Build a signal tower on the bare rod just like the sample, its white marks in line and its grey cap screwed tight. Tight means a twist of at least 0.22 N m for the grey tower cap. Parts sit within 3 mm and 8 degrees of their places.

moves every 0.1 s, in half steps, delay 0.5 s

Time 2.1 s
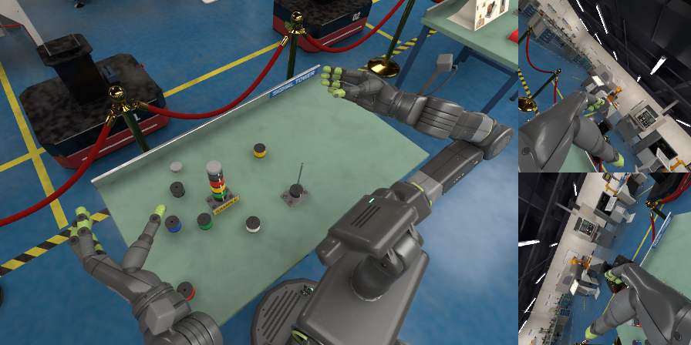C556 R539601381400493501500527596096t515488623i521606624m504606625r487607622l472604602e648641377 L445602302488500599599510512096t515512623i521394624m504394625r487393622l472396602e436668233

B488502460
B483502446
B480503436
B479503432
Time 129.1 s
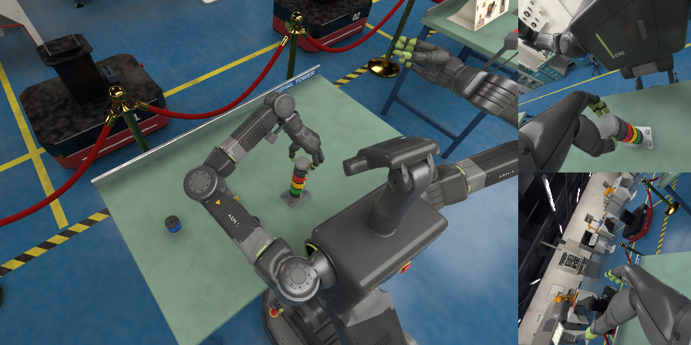C556 R588601413407493536533527591096t515488623i521606624m504606625r487607622l472604602e688640371 L536686389499600500406499535049t514485624i524422626m506422625r490457556l478458551e464664351

L500498500503392499500l501501504
L498498499501394498500
L498498499501392498500r500499501
L497498501501390498500r500499501
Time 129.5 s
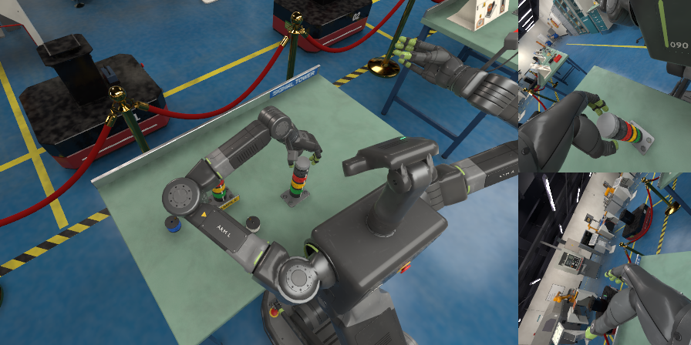C556 R588600413407493536533526591096t515488623i521606624m504606625r487607622l472604602e688640372 L535686389499600499407499463058t515490624i524417626m506417625r490459561l478460555e454658339

L497498501501386498500r500499501
L497498501500386500500e589416542
L497498501500382500500
L497498501499382502500
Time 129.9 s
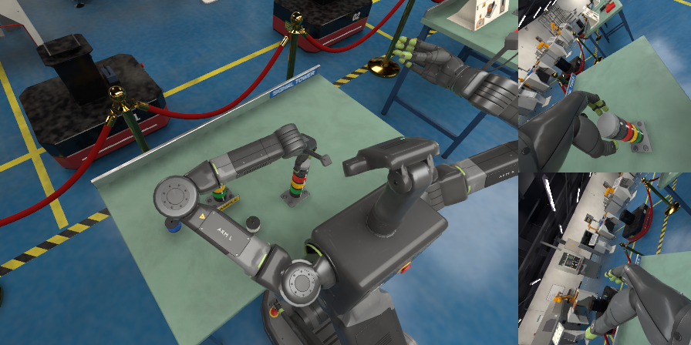C556 R588600413407493536533526591096t515488623i521606624m504606625r487607622l472604602e688641372 L536686389499600500452500412057t515489624i524417626m506417625r490461565l479461559e453643331

L496500499500380500500e610450548
L496500499499382502500
L496500499497382501500e603466534
L496500499498382499500
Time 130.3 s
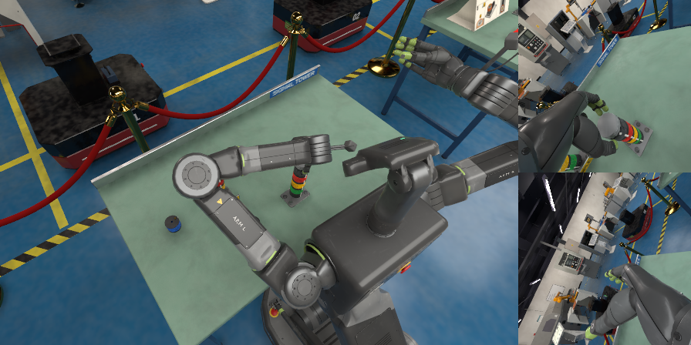C556 R588601413407493536533526591096t515488623i521606624m504606625r487607622l472604602e688641372 L535686389500600500524500403057t515489624i524417626m506417625r490460566l479461559e465628336

L496498499500392500500e565500532
L496498499500408500500
L498500499498436499500
L498500499498468499500
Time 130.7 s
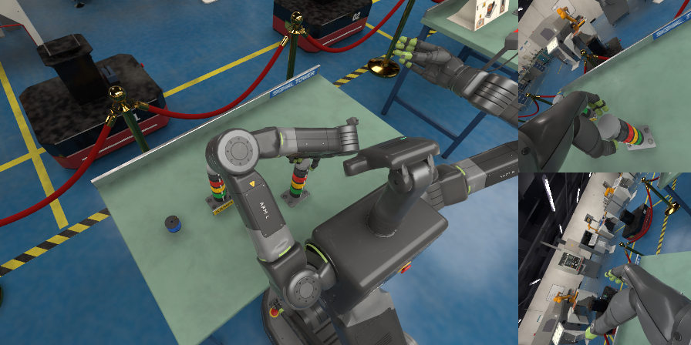C556 R588601413407493536533527591096t515488623i521606624m504606625r487607622l472604602e688640371 L535686389500600501585501448057t515489624i524417626m506417625r490460566l479461559e484618344

hold
hold
hold
hold
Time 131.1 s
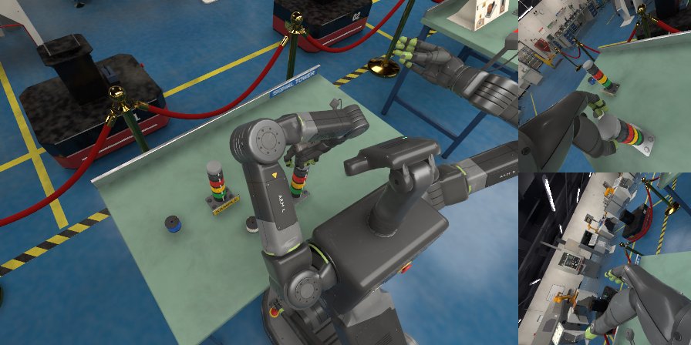C556 R588601413407493536533527591096t515488623i521606624m504606625r487607622l472604602e688640371 L535686389500600501599500513057t515489624i524417626m506417625r490460566l479461559e498616350

L497500501t500497500i500503500m500502500
L497500503500502500500t500492500i500508500m500508500
L497500503500504500500t500497500i500502500m500501500
L497498501500508500500t501484498i499506499m500506499r500500499l500499499
L498498499500524500500t503470493i498512498m500511497r500500497l500500497
L496498500500544500500t504460487i498518496m500518494l501500497
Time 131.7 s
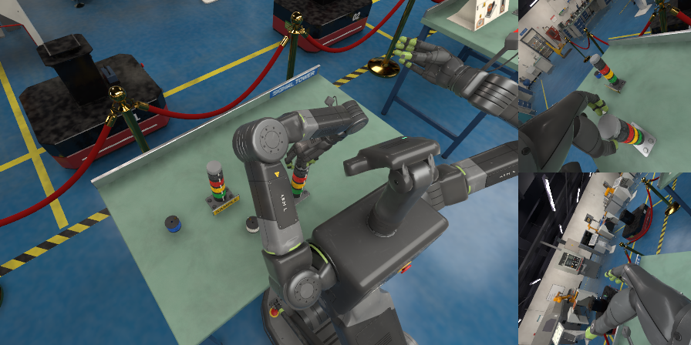C556 R588600413407493536533526591096t515488623i521606624m504606625r487607622l472604602e688640371 L535686389500600500598500521057t515489624i524417626m506417625r490460566l479461559e499617351

L494498500500576500500m500516495r500500497l501500497
L493498502501600498500t503460486i499520495m500520494r500500497l501499498e456480459
L493498502500614500500t502461487i499519496l500500498e441478449
L493498502500616500500t502464488i499517496m500518495r500500497l500500498e420504457
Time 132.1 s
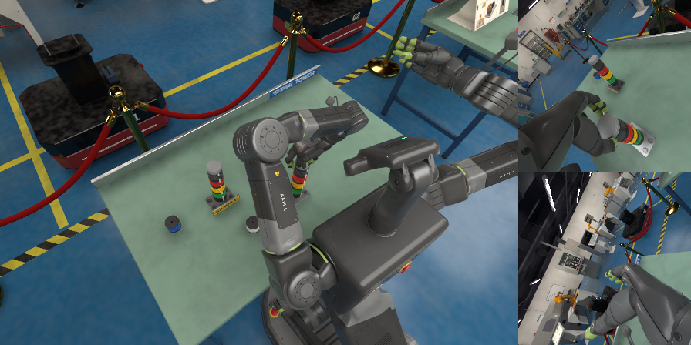C556 R588601413407493536533527591096t515488623i521606624m504606625r487607622l472604602e688640371 L535686389500600500598500518048t515485624i524422625m506422625r490460565l479461559e499617351

L495500502500618500500t501467490i498514497m499514496l500500498
L495500502500618500500t500472493i498511498m499512497r499499497l500499498
L496498500502620501500t500476495i499509499m500510498l500499498
L496500500503620499500t500478495i499508499m500509498
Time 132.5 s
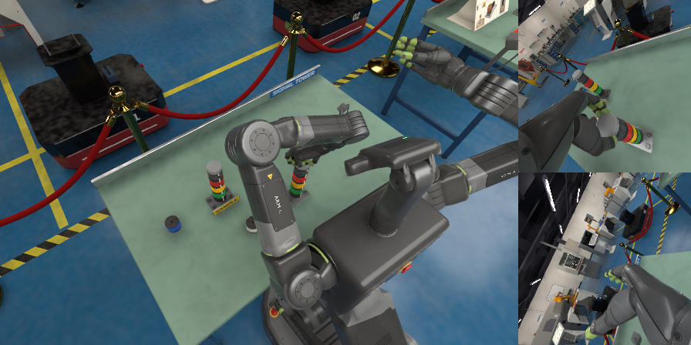C556 R588601413407493536533526591096t515488623i521606624m504606625r487607622l472604602e688640371 L536686389500600500597500475042t516481624i523425625m506424624r491460561l479460555e493616348

L496500500501616498500t499480496i499508499m500508498r500499499l500499499e406578454
L495500502501614498500t499481496i499507499
L497500503500610500500t499477495i499510498m500510497r500498499
L495500502501604498500t500474494i499511498m500512497
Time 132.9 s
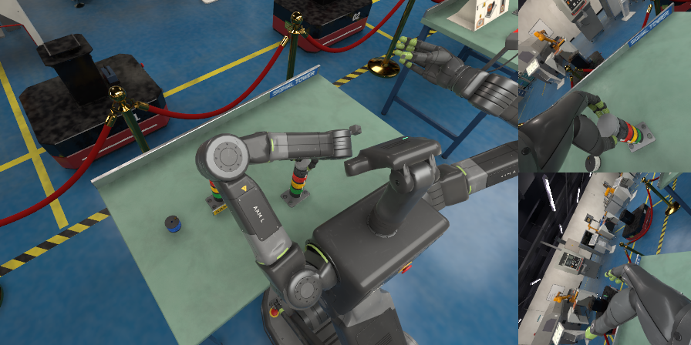C556 R588600413407493536533526591096t515488623i521606624m504606625r487607622l472604602e688640371 L536686389500600499553499415042t516482625i524426625m506425625r490460558l479460553e477619340

L497500501501602498500t500472493i499512498e470566499
L495500502501602498500m500513497
L497500501500608500500
L497500501500612500500t500473493
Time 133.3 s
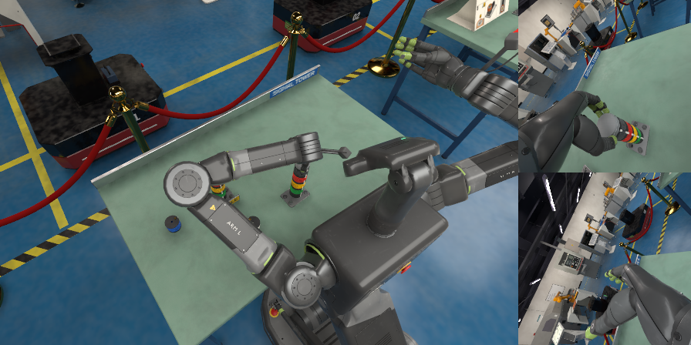C556 R588601413407493536533526591096t515488623i521606624m504606625r487607622l472604602e688640372 L536686389500600499480499402043t516482625i524425625m506424625r490459557l478459551e458633332

L497500501498616499500
L497500501498618499500e548546575
L497500501498614499500t500475494m500512497
L498500499500598500500
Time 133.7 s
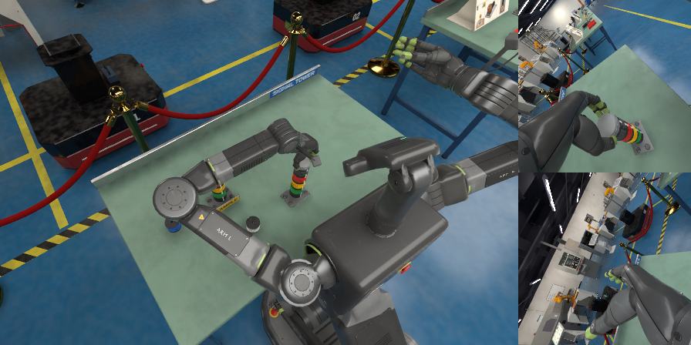C556 R588600413407493536533526591096t515488623i521606624m504606625r487607622l472604602e688640372 L536686389499600500423499436042t516482625i524425625m506424625r490457556l478459551e452647332

L498500499500572500500e546506546
L498500499500540500500
hold
hold
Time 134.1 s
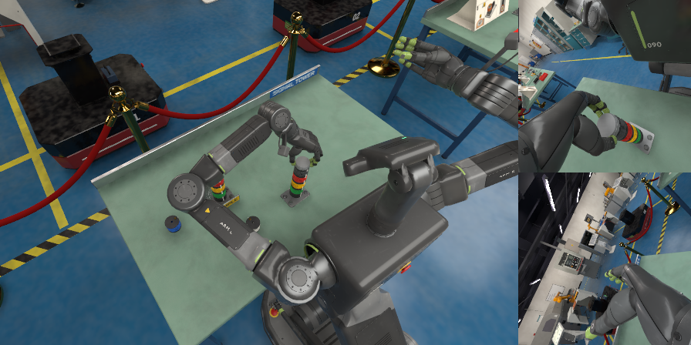C556 R588601413407493536533527591096t515488623i521606624m504606625r487607622l472604602e688640372 L536686389499600500400499505042t516482624i524425625m506424625r490457556l478459551e457659344

hold
L498498499t499479495i499509498m500510497
L498498499500498500500t500491498i499504499m500504499
L498498499500496500500t500501500i500499500m500499500
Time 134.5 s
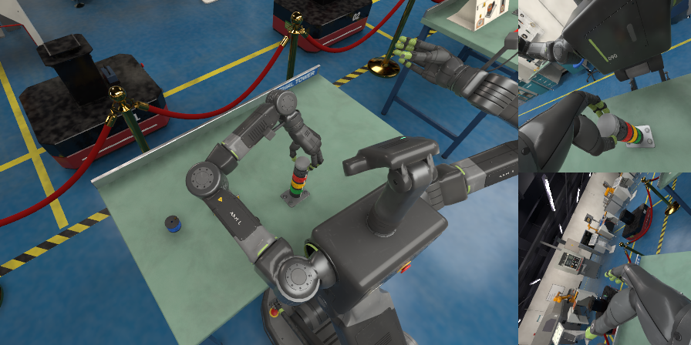C556 R588600413407493536533527591096t515488623i521606624m504606625r487607622l472604602e688640372 L536686389500600500415500552042t516482624i524425625m506424625r490457556l478459551e466661353

L498498499500492500500t500501500
L498498499500476500500t500501500i500498500m500498500
L498498499500454500500t500501500i500498500m500498500
L498500499500424500500t500504500i500496500m500496500e452488448
L496500499500402500500t500506500i500494500m500495500r500502504l500501504
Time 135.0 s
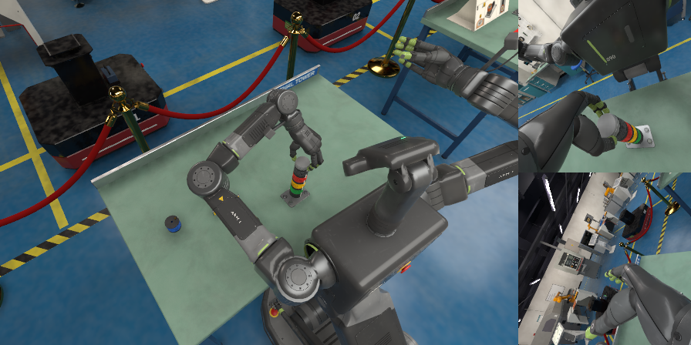C556 R588601413407493536533527591096t515488623i521606624m504606625r487607622l472604602e688640372 L536686389500600500415500553044t515483624i524425625m507424625r490457556l478459551e466661353

L496498499502386501500t500504500i500496500m500497500r500501504l500501503e445458422
L498496499503384499500r500500505l501503504
L500496500503386499500r500501505l501501504e470432430
L500500500501390498500r500501505e493410441
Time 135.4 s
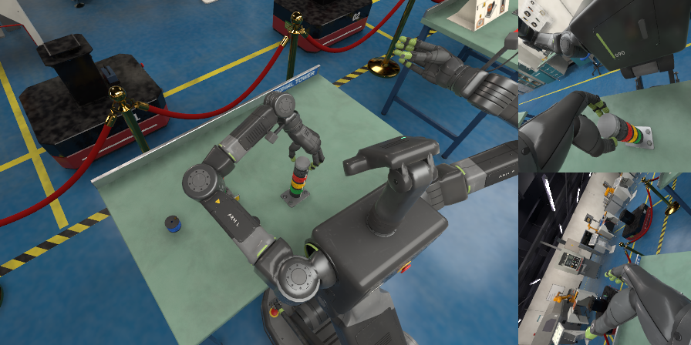C556 R588601414407493536533527591096t515488623i521606624m504606625r487607622l472604602e688640372 L536686389499600500406500535049t515485624i524422625m507421625r490457556l478459551e463661351

L500498500501394498500t500499500r500501503l500499503
L498496499501396498500r500500502l500500502
L498498499501396498500e541408488
L497500501501394498500
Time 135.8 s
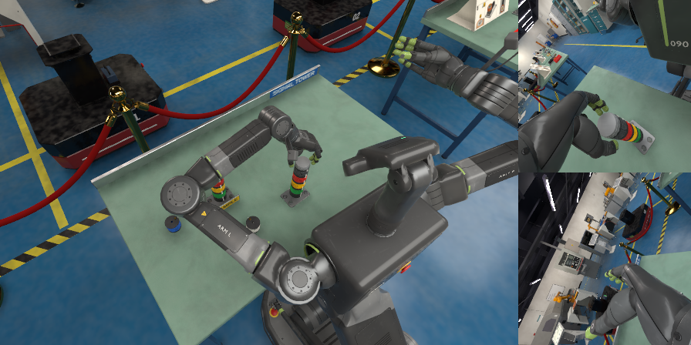C556 R588600413407493536533526591096t515488623i521606624m504606625r487607622l472604602e688640372 L535686389499600500407499464058t515490624i524418625m507417625r490458561l479461555e454654337

L497498501502392501500
L497500501500388500500e593416532
L497498501500384500500
L496498500500382500500
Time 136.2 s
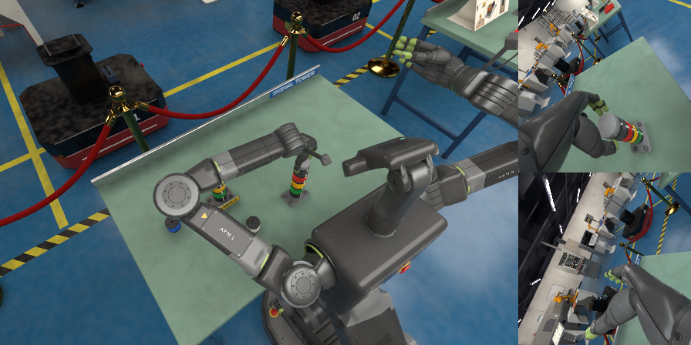C556 R588600413407493536533526591096t515488623i521606624m504606625r487607622l472604602e688641372 L536686389500600500451499413057t515489624i524418625m507417625r490460566l479461559e454637329

L496498500500382500500e616452544
L496500499500382500500
L496500499500382500500
L498500499498382499500e565524564
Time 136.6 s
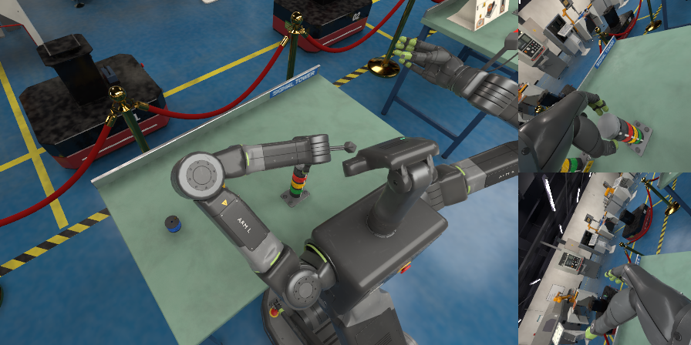C556 R588600413407493536533527591096t515488623i521606624m504606625r487607622l472604602e688641372 L536686389500600500521500402057t515489624i524418625m507417625r490460566l479461559e467621331

L498500499498390499500e533554573
L498502499498406499500
L496502499498430499500
L496498499498462499500
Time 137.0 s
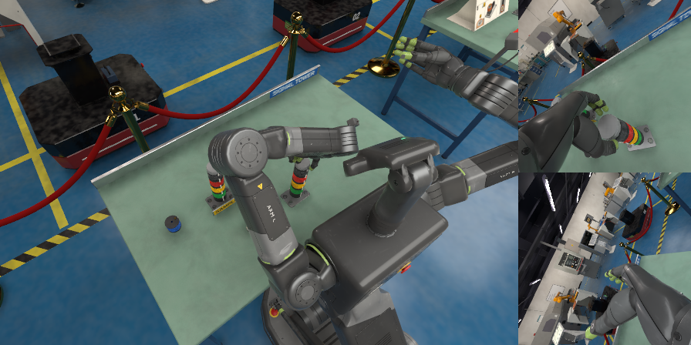C556 R588601413407493536533527591096t515488623i521606624m504606625r487607622l472604602e688640371 L535686389500600501583500444057t515489624i524418625m507417625r490460566l479461559e488611339

hold
L498500499500498500500
L498500499
hold
